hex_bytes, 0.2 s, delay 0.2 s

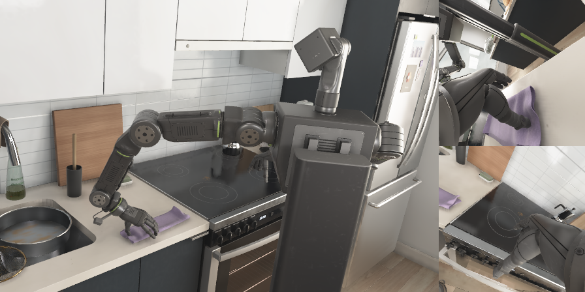R 223 657 1573, -14 98 -10, -63 -1 78, 61, tips 12 -11 103, 13 89 104, 5 37 63, -8 34 55, -18 33 50. L -182 808 1305, 25 91 33, -95 16 27, 81, tips 15 7 103, 18 -89 104, 3 -90 105, -11 -90 103, -23 -88 86. Camera 1739, 4 33 94, 99 -11 0

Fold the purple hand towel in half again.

8008008008008008003DB8008008008008008008008008008008008008008008007FC7FB7F67FC8058080007F07FA801800800800800800800800800800800800800
